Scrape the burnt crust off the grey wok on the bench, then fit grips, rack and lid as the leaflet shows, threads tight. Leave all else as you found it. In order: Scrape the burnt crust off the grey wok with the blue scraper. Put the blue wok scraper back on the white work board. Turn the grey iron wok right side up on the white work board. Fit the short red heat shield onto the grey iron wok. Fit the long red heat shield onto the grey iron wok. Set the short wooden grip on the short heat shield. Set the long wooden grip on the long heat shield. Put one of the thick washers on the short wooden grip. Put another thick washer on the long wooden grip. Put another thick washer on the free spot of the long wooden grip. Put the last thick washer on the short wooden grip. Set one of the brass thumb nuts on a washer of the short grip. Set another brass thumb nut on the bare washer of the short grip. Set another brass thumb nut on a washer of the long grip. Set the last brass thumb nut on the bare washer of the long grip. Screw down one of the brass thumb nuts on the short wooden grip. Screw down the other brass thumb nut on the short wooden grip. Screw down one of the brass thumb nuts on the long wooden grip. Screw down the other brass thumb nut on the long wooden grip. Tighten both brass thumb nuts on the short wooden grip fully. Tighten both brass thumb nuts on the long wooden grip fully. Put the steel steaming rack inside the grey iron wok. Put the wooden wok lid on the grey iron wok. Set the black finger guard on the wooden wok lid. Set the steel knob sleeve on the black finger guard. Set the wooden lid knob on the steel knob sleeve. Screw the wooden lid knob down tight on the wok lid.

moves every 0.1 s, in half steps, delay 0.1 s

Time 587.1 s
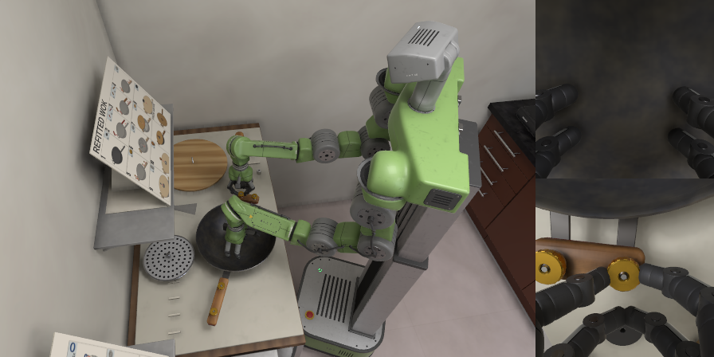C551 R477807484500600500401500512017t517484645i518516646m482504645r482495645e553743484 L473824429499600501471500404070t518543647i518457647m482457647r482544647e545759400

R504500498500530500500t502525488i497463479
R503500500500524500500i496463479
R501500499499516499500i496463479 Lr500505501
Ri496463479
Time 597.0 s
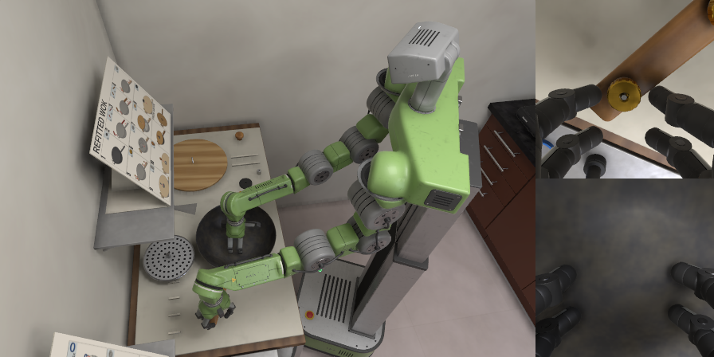C551 R473824434500600500494500400070t519457646i518543647m482543647r482456647e543747462 L459806356500600501583500556034t518525647i518475646m482475647r482525647e532741379

hold
Rm500502500r500505501
Lt500495500i500504500m500505500r500495500
hold
Rr500506501 Lt500495500i500504500m500505500r500495500
R506526503 Lt500495500i500504500m500505500r500495500
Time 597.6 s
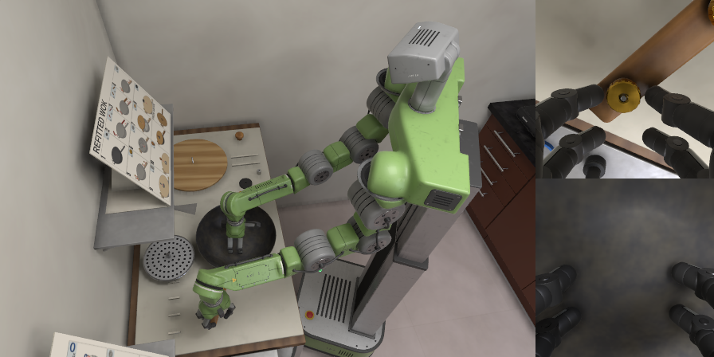C551 R473824434500600500494500400070t519457646i518543647m482544647r482456647e543747462 L459806356499600500583500556028t518521647i518477646m482478647r482522647e532741379

Rm500501500 Lt500495500i500504500m500505500r500495500
R506524503 Lt500495500i500504500m500505500r500495500
Lt500501500i500499500m500505500r500495500
Rm500500501r500506501 Lt500501500i500499500m500505500r500495500
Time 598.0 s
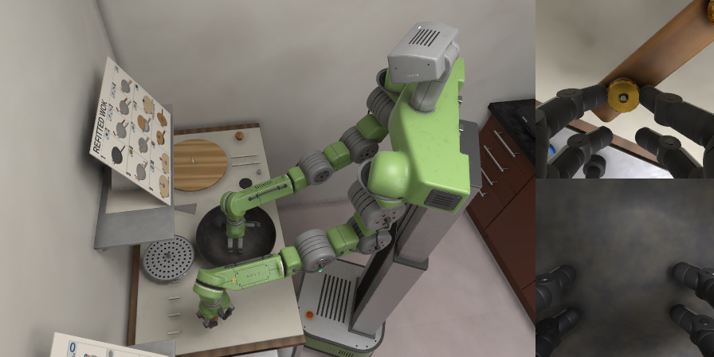C551 R473824434500600500494500400070t519457647i518543647m482544647r482456646e543747462 L459806356499600500583500556021t518517647i518480647m482484647r482516647e532741379

Rm500499500 Lm500505500r500495500
Lm500505500r500495500
Ri500502500 Lm500506500r500495500
Lm500506500r500495500
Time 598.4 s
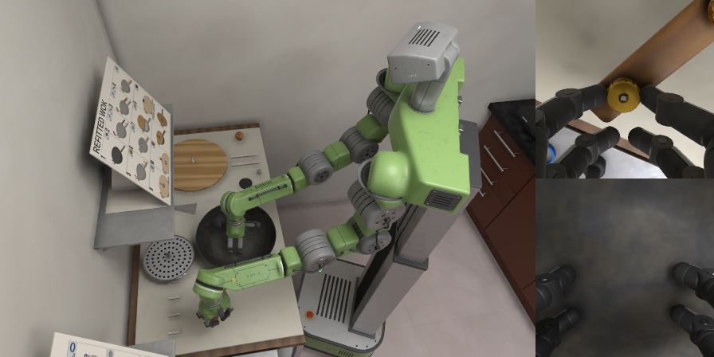C551 R473824434500600500494500400070t519457647i518543647m482544647r482456646e543747462 L459806356500600501583500556023t518518647i518479647m482490647r482509647e532741379

Rr500507501 Lt500494498i500507498m500506497r500494497
Lt500483493i500522491m500519489r500480489
Rm500498500 Lt500475488i500534483m500531479r500469479
Lt500473486i500537479m500534476r500466476
Ri500501501 Lm500533477r500467477
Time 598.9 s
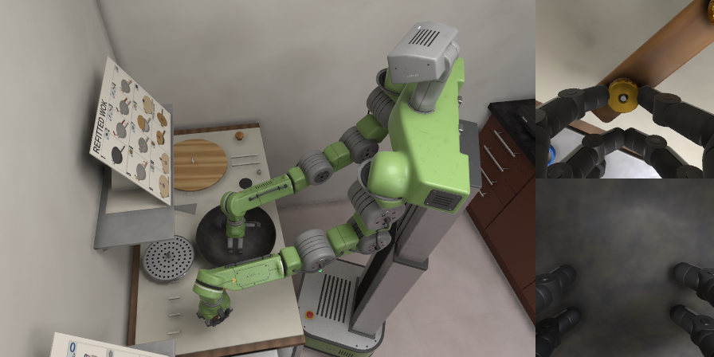C551 R473824434499600500494500400071t519457647i518543646m482544646r482456646e543747462 L459807356500600500583500556017t519515646i518482646m482495645r482505645e533741379

Li500536480
Rm500497500 L497500500
L497500500500502500500
hold
Ri500501502m500498501
hold
Rr500508501
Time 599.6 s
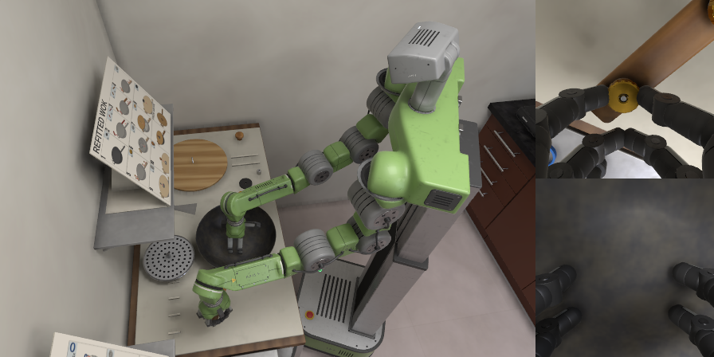C551 R473824434500600500494500400071t519457647i518543646m482543646r482456646e543747462 L459807356500600501583500555017t519515646i518482646m482495645r482505645e532741379

L497500500500502500500
hold
Ri500501501
hold
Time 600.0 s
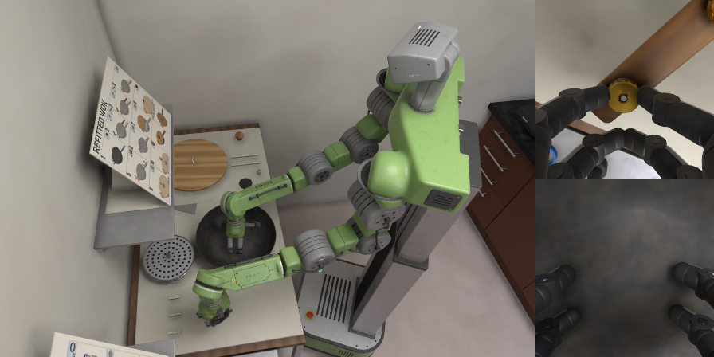C551 R473824434500600500494500400070t519457647i518543647m482543647r482457647e543747462 L459807356500600501584500555017t519515646i518482646m482495645r482505645e532741379

Rm500499500 L497500500500502500500
hold
hold
L497500500500504500500
Rr500508501 L497500500500510500500
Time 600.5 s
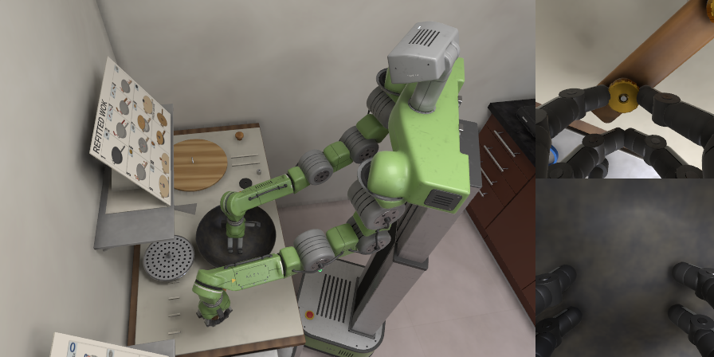C551 R473824434500600500494500400070t519457647i518543647m482543647r482457647e543747462 L459807356500600501584500554017t519515646i518482646m482495645r482505645e532741379

Ri500501500 L496500499500520500500
L494500497500528500500
L493500499500532500500
Rm500499500 L493500499500534500500
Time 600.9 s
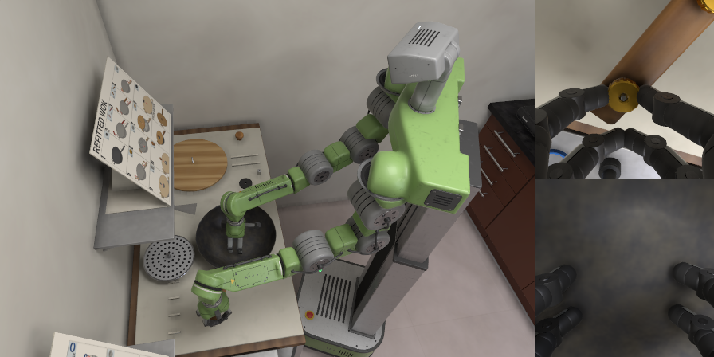C551 R473824434499600500494500400071t519457647i518544646m482543647r482457647e543747462 L458807356500600501592500538017t519515646i518482646m482495645r482505645e531742379

Ri500500501 L493500499499534501500
L493500499499534501500
Ri500499501 L493500502500532500500
Rr500509501 L493500502500532500500
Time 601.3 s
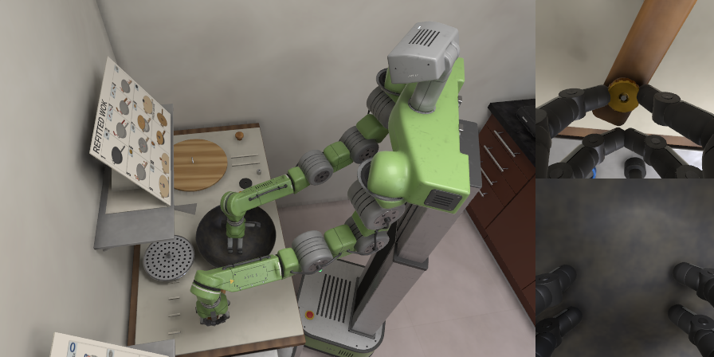C551 R473824434499600500494500400071t519457647i518544646m482543647r482457647e543747462 L457806355500600500599500516017t520515646i518482646m482495645r482505645e530743379

L494500500500528500500
Rm500500499 L496500502500524500500
Ri500499501m500501500
hold
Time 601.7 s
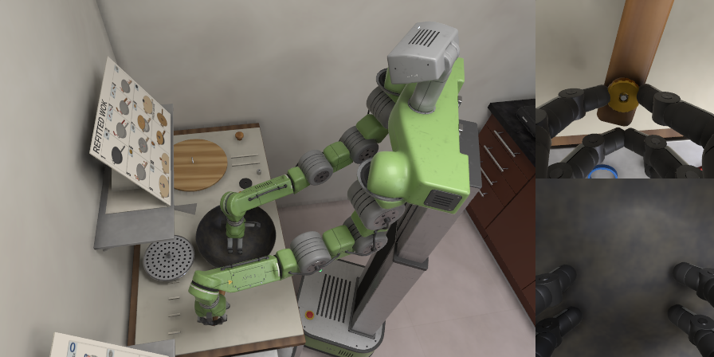C551 R473824434499600500494500400071t519457647i518544646m482542646r482457647e543747462 L457807355500600500600500501017t520515646i518482646m482495645r482505645e530743378

L499500501500502500500
Ri500498501 Li501536480
Li501536480
Lt498474486i502536480
Li502536480
Li502536480
L496502502i502536480
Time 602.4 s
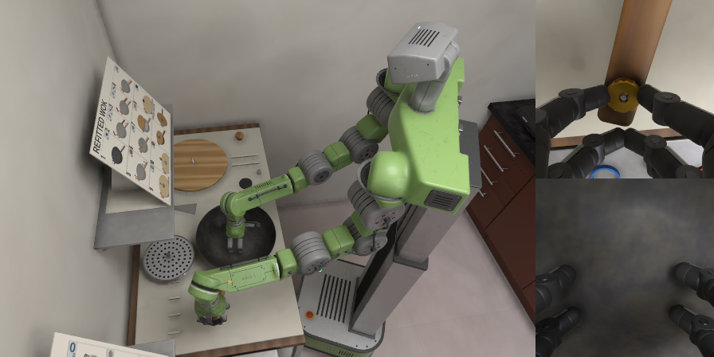C551 R473824434500600500494500400071t519457647i518544646m482543646r482457647e543747462 L456807355500600500600500500017t519515646i518482646m482495645r482505645e530743378

Ri500497501 Li502536480
Li502536480
Li502536480
Li502536480
Rr500509500 L499502501500506500500i502536480
R506526503i500496501 L496502502500512500500i502536480
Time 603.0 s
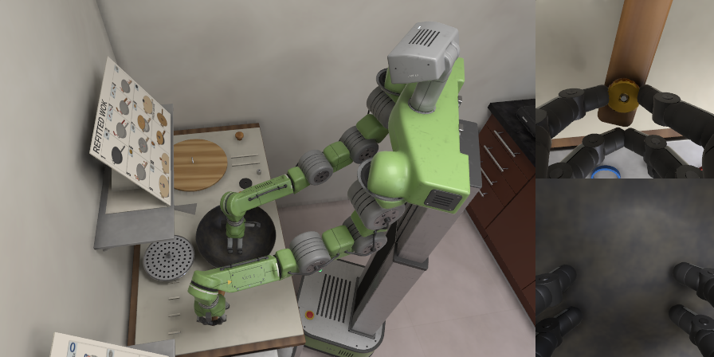C551 R473824434499600500493500400071t519457647i518544646m482543646r482457647e543747462 L456807355500600501600500500017t519515646i518482646m482495645r482505645e529743378

L496502502500522500500i502536480
L493500502500530500500i502536480
L493502502500532500500i502536480
L493502502500528500500i503536480
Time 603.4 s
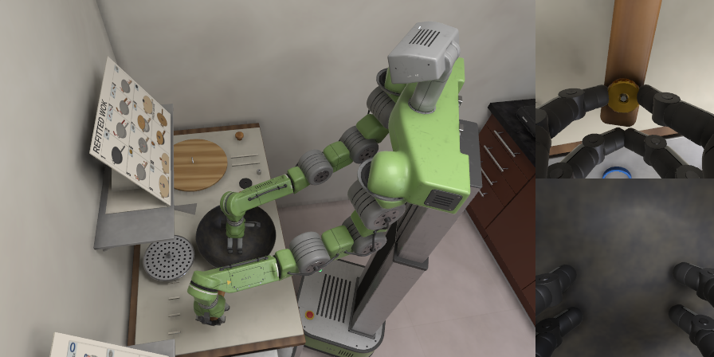C551 R473824434500600500494500400071t519457647i518544646m482543646r482457646e543747462 L455807355500600501599500485017t519515646i518482646m482495645r482505645e528743378

Rr500508501 L496502502499520501500i503536480
Ri500495501 Li503536480e499522501
Li503536480
L499502501i503536480
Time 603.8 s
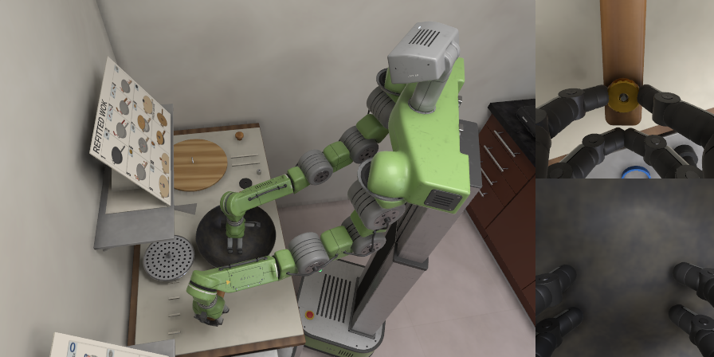C551 R473824434500600500494500400071t519457647i518544646m482543646r482457646e543747462 L455807355499600500597501474017t519515646i518482646m482495645r482505645e528745378

Li503536480e497510500
L499500501500500500500i503536480
Li503536480
Rm500500501 Li503536480
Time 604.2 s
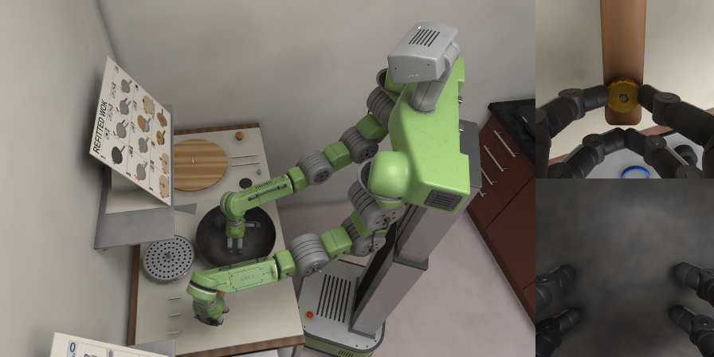C551 R473824434500600500494500400071t519457647i518544646m482543646r482457646e543747462 L455807355499600500597501475017t519515646i518482646m482495645r482505645e529746378

Ri500494501 Li503536480
Li503536480
Rr500507501 L499502501500506500500i503536480
R507526504 L500502503499514499500i504536480
Rr500508502 L500502503499522499500i504536480
L497502503499530499500i504536480
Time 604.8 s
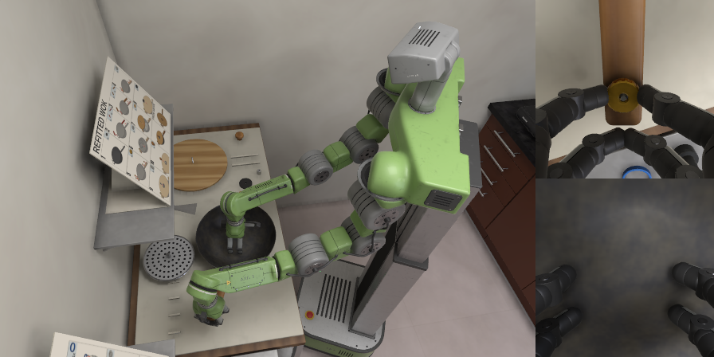C551 R473824434499600500494499400070t519457647i518543647m482543647r482457646e543747462 L455807355500600500596501472017t519515646i518482646m482495645r482505645e528746378

L496502504500530500500i504536480
L499500504500522500500i504536480
Rr500507501 L499500504500514500500i504537480
Rm500500499 L497500500499510499500i504537480
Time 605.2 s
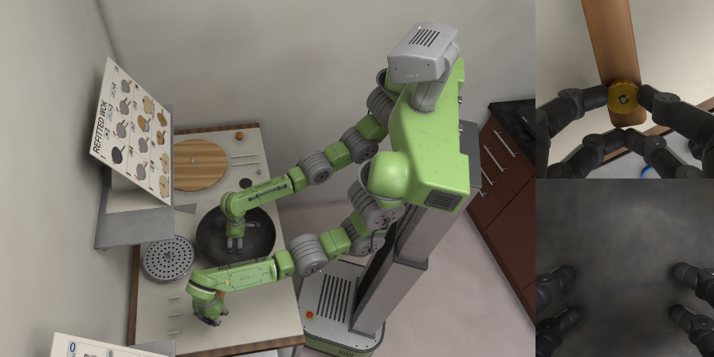C551 R472824434499600500494500400070t519457647i518543647m482543647r482457647e543747462 L455807356500600500590500456016t519514646i518482646m482495645r482505645e528746378

L496500496499508499500i504537479
L496500496500506500500i504536480
L496500496499506501500i504536480
Li504536480
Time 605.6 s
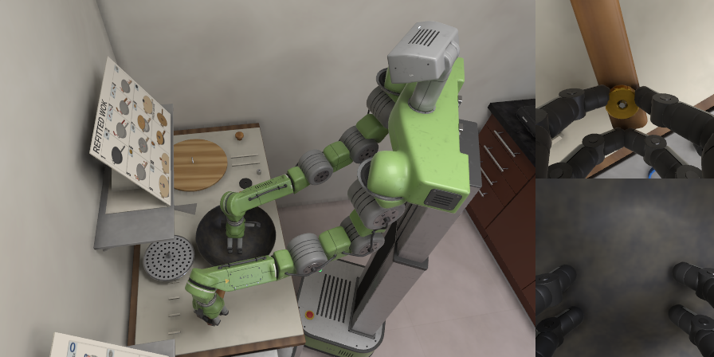C551 R472824434499600500493500400071t519457647i518544647m482543646r482458647e543747462 L455807357500600500587500450015t518513645i518482646m482495645r482505645e528746379

Li504536480
Rr500505500 Li504536479
R509526503 Li504536479
L496498493t500486494i502522491m500520489r500480489
Ri500494500r500505501 L495498490500498500500t500499499i500502499m500502499r500498499
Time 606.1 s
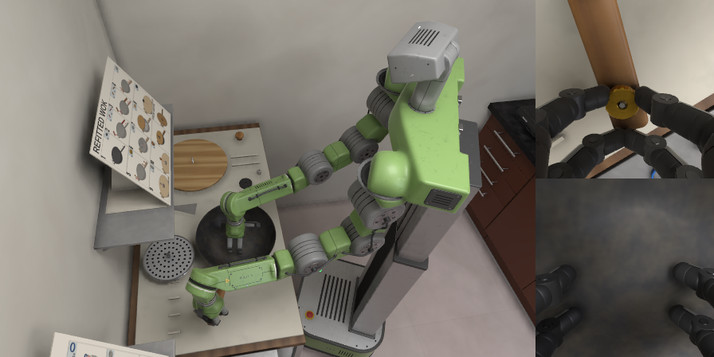C551 R472824434499600500493500400071t519457647i518543647m482543646r482458646e543747462 L455807357500600500586500449015t518513645i518483646m482495645r482505645e528746379

L495498487t500501500i500499500m500499500r500501500
Lt500501500i500499500m500499500r500501500
L497498492499488501500t499501500m500499500r500501500
Ri500493501 L503500494499470501500t499501499i500500499m500498499r500502499
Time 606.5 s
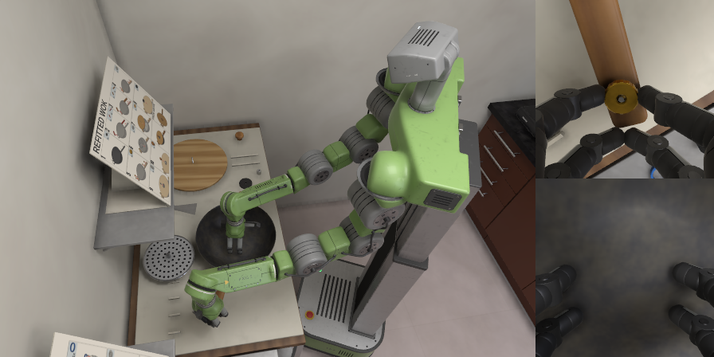C551 R472824434499600500494500400070t519457647i518543646m482543646r482457646e543747462 L454807355500600500586500450023t519516646i518478647m482493646r482507646e527746378

Ri500494501 L508500497500448500500t500508500i500494500m500489500r500512500
L511500500500428500500t500509501i500492500m500485501r500514501
L513498501500414500500t500505501r500512501
L514500502500410500500i500499500
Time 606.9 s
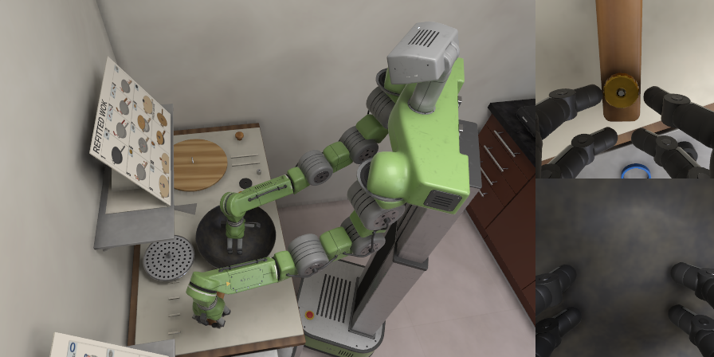C551 R472824434499600500494500400070t519457647i518542646m482543646r482456646e543747462 L455807354500600500598500480033t518523646i518474646m482484646r482516646e529745378

L514498502500416500500t500499500i500503500m500497500r500503500
Ri500495501 L511500502500430500500i500505500
Rr500506502 L507500504500450500500m500499500r500501500
L503500503500476500500
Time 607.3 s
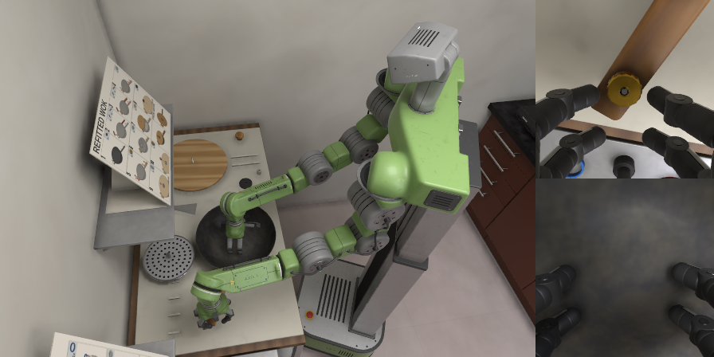C551 R472824434499600500494500400070t519457647i518543646m482543646r482457646e543747462 L459807355500600500591500542033t518524647i518475646m482477647r482523646e532743379

Ri500495502 L500500503
hold
hold
Rr500506501
Ri500496501 Lt500498500i500501500m500502500r500499500
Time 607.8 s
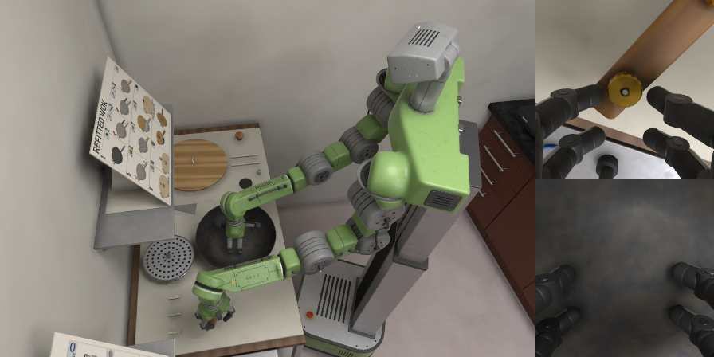C551 R472824434499600500494500400070t519457647i518542647m482543646r482457647e543747462 L459807355499600500588500547031t518524647i518476646m482477647r482523646e532743379

L497500503t500495500i500504500m500505500r500496500
L497500506500500497500
Ri500496500 L497500506t500495500i500504500m500505500r500496500
L497500503500502500500t500495500i500504500m500505500r500496500
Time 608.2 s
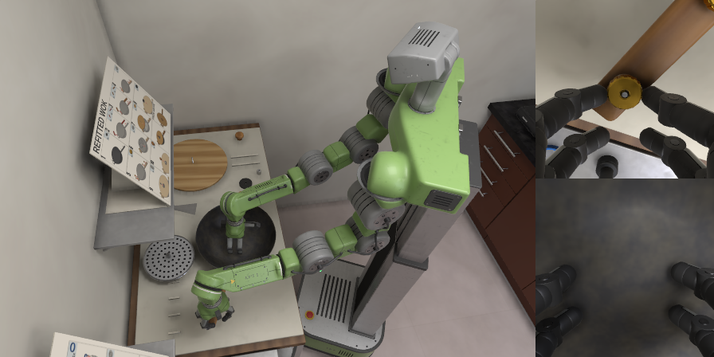C551 R472824434499600500494500400070t519457647i518543647m482543646r482457647e543747462 L458807356501600500588499547023t518519647i518480646m482482647r482519646e531742379

Rr500506500 Lt501500500i500504500m500505500r500496500
Lt500501500i500499500m500505500r500496500
Lm500505500r500496500
Ri500496501 L499500501500502500500m500505500r500496500
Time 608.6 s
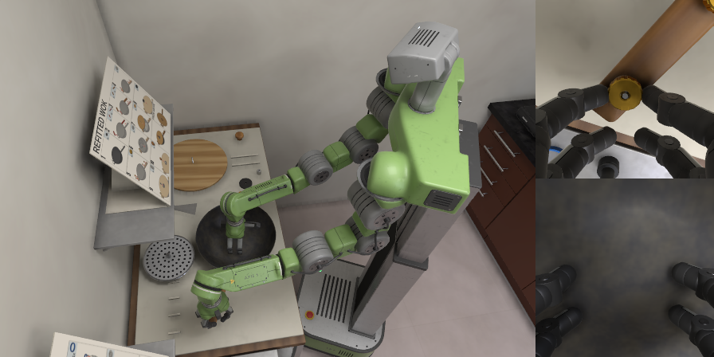C551 R472824434499600500494500400070t519457647i518543646m482543646r482457646e543747462 L458807356500600500589500546023t518519647i518480647m482488647r482515646e531742379

Rr500506501 Lm500505500r500496500
Lm500505500r500496500
Lm500505500r500496500
Lm500504500r500496500
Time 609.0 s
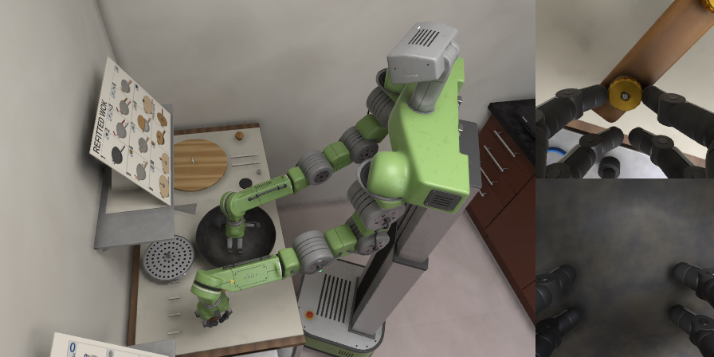C551 R472824434499600500494500400070t519457647i518543646m482543646r482457646e543747462 L458806356500600500589500545024t518519647i518480646m482493647r482511646e531742379

L499500501499502499500r500495500
Lr500495500
Rr500506502 Lt500494498i500507498m500508496r500494497
Lt500484494i500521492m500522488r500480489
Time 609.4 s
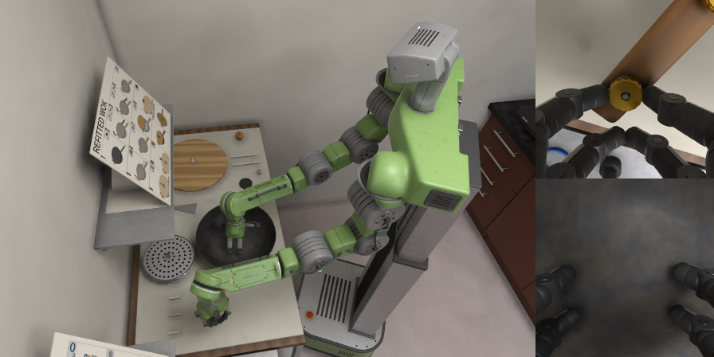C551 R472824434499600500493500400070t519457647i518543646m482543646r482457646e543747462 L458807356501600500590500544022t518519647i518481646m482494647r482507647e531742379

Lt500475488i500532484m500533478r500470479
Lr500470480
Lt500474487i500534481m500535475r500467477
L500498500500504500500t500474487i500535481m500536474r500466477
Rr500505501 L497498500500510500500
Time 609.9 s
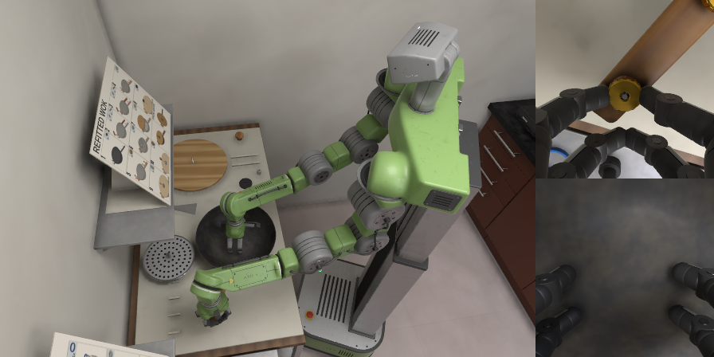C551 R472824434499600500493500400070t519457647i518543646m482543646r482457647e543747462 L458807356501600500590500545017t519516646i518483645m482497646r482506645e531742379

L496500499500520500500
L494500500500530500500
L494498500501534501500
L493498502501534501500
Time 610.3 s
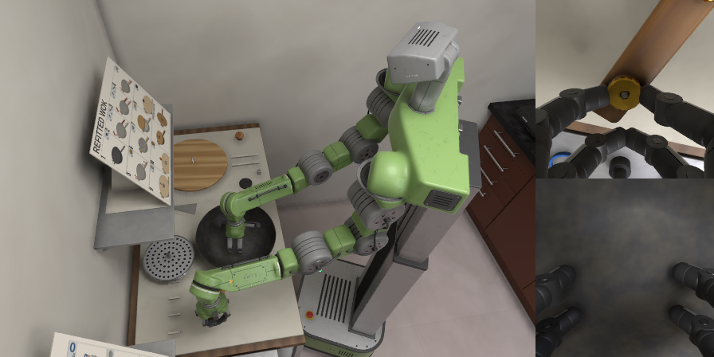C551 R472824434499600500493500400070t519457647i518543646m482543646r482457647e543747462 L458807355501600499595499530017t519516646i518483645m482497646r482506645e530743379

L493500504500534500500
Ri500497502r500506501 L492500506500534500500
Ri500498502 L493500507500530500500
L496500507501524501500
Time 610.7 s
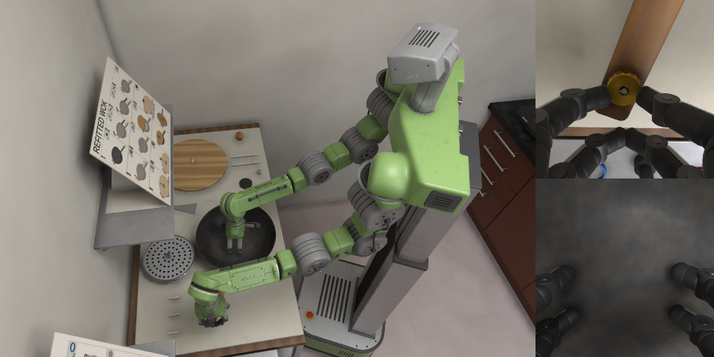C551 R472824434499600500493500400069t519457647i518542646m482543646r482456647e543747462 L457807354501600499599500510015t519514646i518483645m482497646r482506645e529743378

Rr500507501 L497500509501514501500
hold
Ri500499501
L499500510501502499500
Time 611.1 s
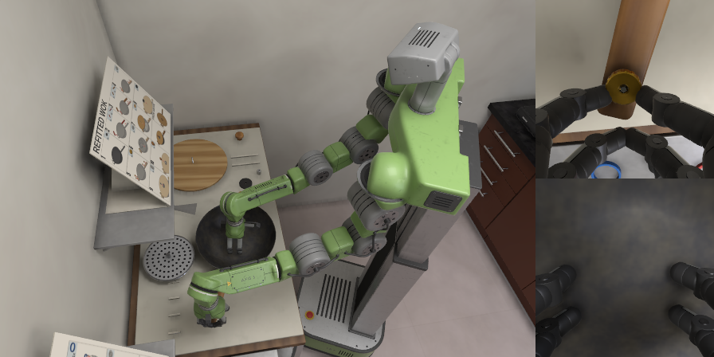C551 R472824434500600500493500400069t519457647i518542647m482543646r482456647e543747462 L456807354500600500600500500015t519514645i518483645m482497646r482506645e529744378

hold
Ri500499501r500507501
L500500503500500500500
Ri500500501
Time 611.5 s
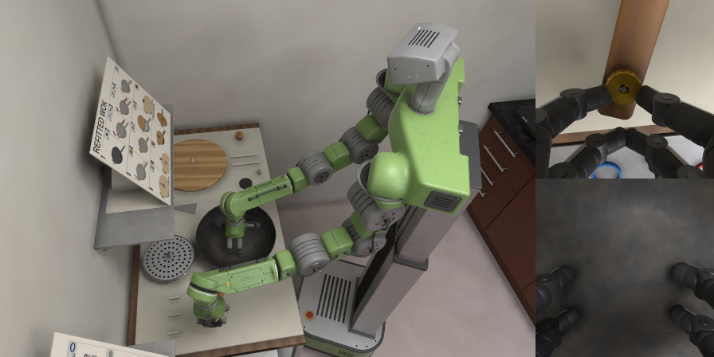C551 R472824434500600500493500400069t519457647i518542647m482543646r482457647e543747462 L456807354501600500600499500015t519514645i518483645m482497646r482506645e529743378

Rr500507501 Lt499477488i501535480
hold
hold
L499500501500500500500
Lm500535474r500467477
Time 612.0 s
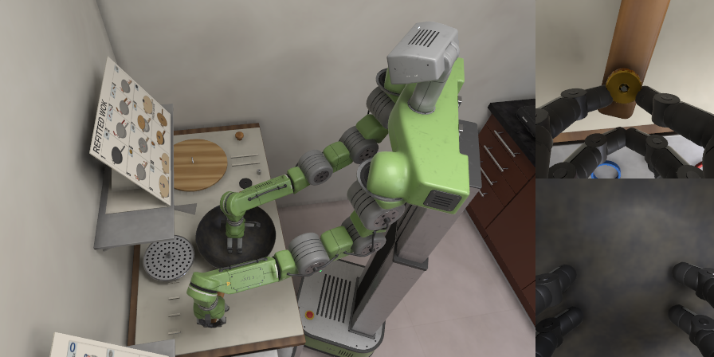C551 R472824434500600500493500400071t519457647i518543647m482543646r482458647e543747462 L456807354501600499600499500014t518514645i518484645m482497646r482506645e529744378

L500500503m500534474r500468477
Ri500499501 Lt501483492i500529483r500467476
Lt502488493i500526484
Li500525484r500468476
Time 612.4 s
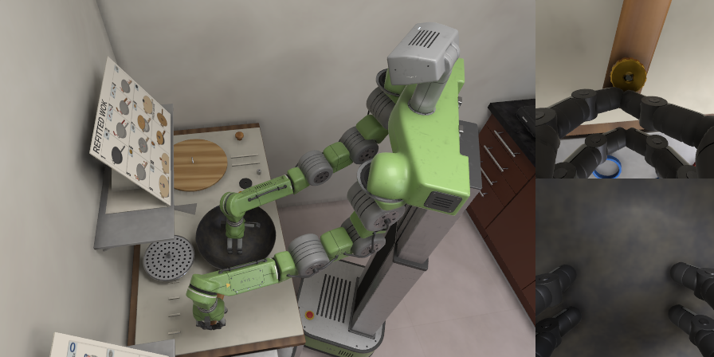C551 R472824434500600500494500400069t519457647i518542647m482543646r482456647e543747462 L456806352500600499600500501000t517503641i518492643m482497646r482506645e529743378

Lt501490493i500524485m500532475r500470477
Ri500500501 Lt501499498i500514492m500517486r500483487
Ri500501501r500508500 Lt501514503i500495501m500491498r500507498
Lt501523505i500482504m500473502r500523502
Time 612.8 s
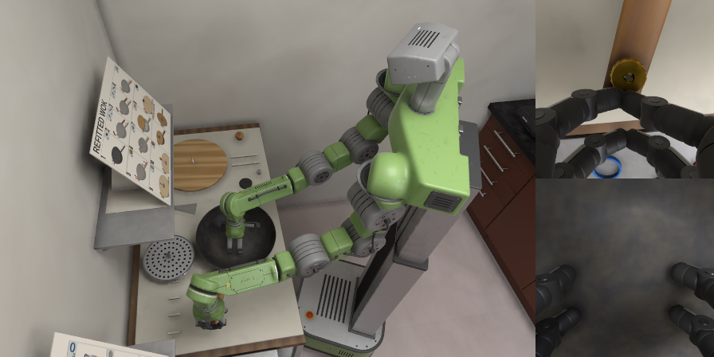C551 R472824434500600500494500400069t519457647i518542646m482543646r482456647e543747462 L456806352500600499600500501000t517504640i518492642m482496644r482507643e529743378

Lt501525506i500481505m500473504r500524504
Lt501525507i500486503m500482503r500517503
Lt502524507r500505501
Ri500501501 Lt502523506i500499500m500499500
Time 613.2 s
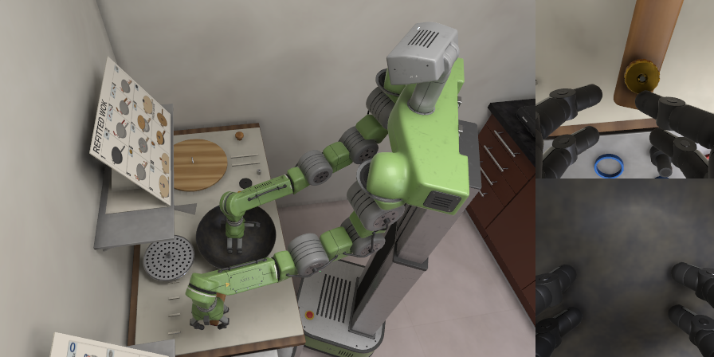C551 R472824434500600500494500400070t519457647i518543646m482543646r482457646e543747463 L455805352500600499600500501027t516517643i518474647m482471647r482529646e528743378

L509510514t503523505m500501500r500498500
Rr500507501 L506500514501502499500t504512502m500502500
L500484511t501494499r500498500
Rt499500500 L499474507t499488498m500502500
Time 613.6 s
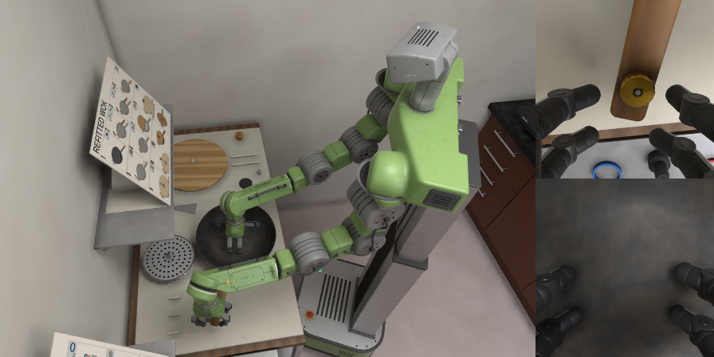C551 R472824435499600500494500400072t519457646i518545646m482543646r482459646e543747462 L456805355501600500600499499046t520536648i518474647m482472647r482528647e529743378

R511526500r500505502 L500468503i500501500r500498500
Ri500498502r500505502 L500470500t499495499
Rr500505502 L501480501t500498500m500501500
L500490500
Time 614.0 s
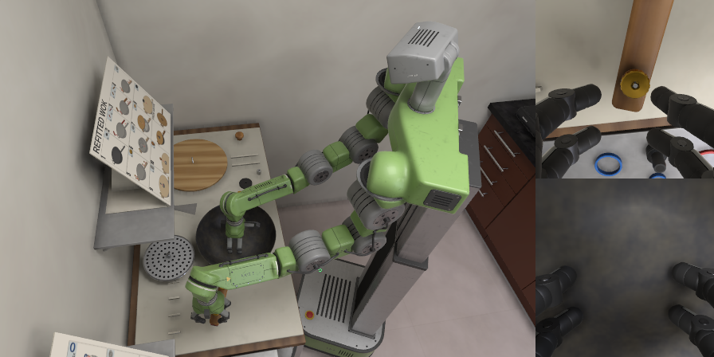C551 R472824434499600500494500400070t518457646i518543647m482543646r482457647e543747462 L456799355501600500600499499036t518526646i518475647m482474647r482526646e529740378

Lt500499500m500501500r500499500
Lm500501500
hold
Ri500501501r500506501 L502500504
L503500511500494500500
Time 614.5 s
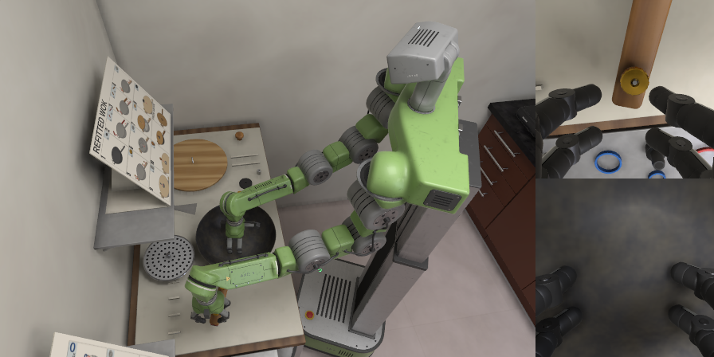C551 R472824434499600500494500400069t518457646i518542647m482543646r482457647e543747462 L456799355501600500600499499035t518525647i518475647m482475647r482525646e529740378

L509500522500484500500
L517500543500468500500
L526500563500454500500
L531502575500444500500
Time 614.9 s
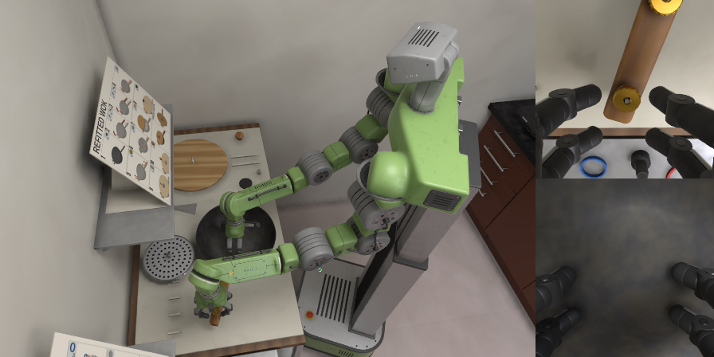C551 R472824434499600500494500400070t518457646i518542647m482543646r482457647e543747462 L459799363500600500598500520035t518525647i518475647m482475647r482525646e533740382

L534504578500440500500
Ri500501501 L528506567500448500500
L521506550501462499500
Ri500501501 L512506528501478499500
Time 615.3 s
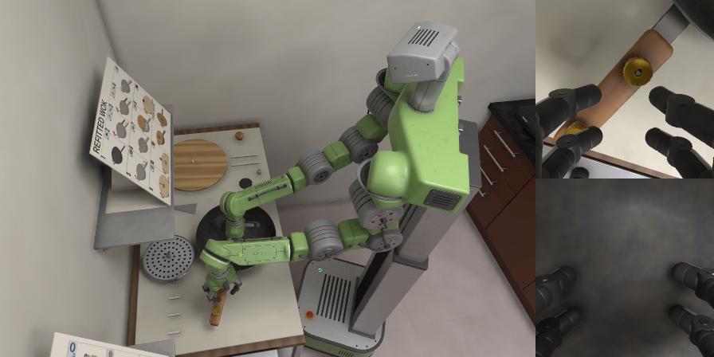C551 R472824434499600500494500400070t518457646i518543647m482543646r482457647e543747462 L464800375500600499586500551035t518525647i518475647m482475647r482525646e540739386

L505504513
hold
L499500501500500500500
hold
Rr500505500 L500500500
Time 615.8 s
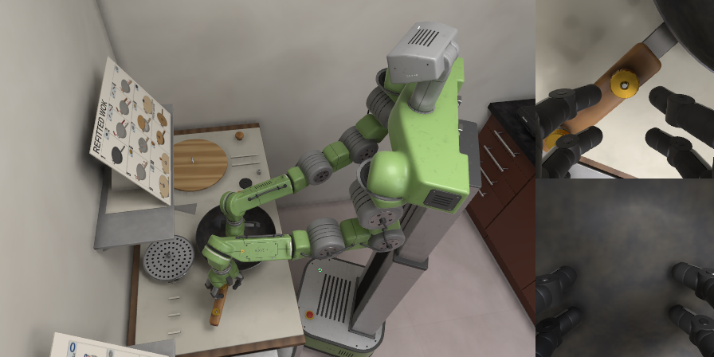C551 R472824434499600500494500400070t518457646i518543647m482543646r482457647e543747462 L465801378501600500583500556035t518525647i518475647m482475647r482525646e541739387

hold
Ri500502501
Rr500505501
L501500499
Rt501500500
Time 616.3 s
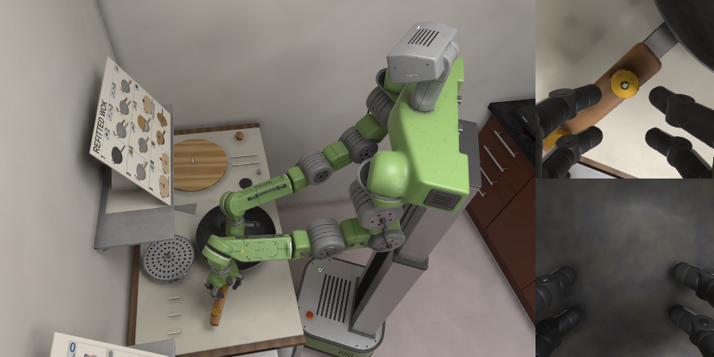C551 R472824434499600499494499400070t518457646i518543646m482543646r482457646e543747462 L465801378501600500583500556035t518525647i518475647m482475647r482525646e541739387

hold
hold
Rr500505502 L499506501
L499514501
L499522501
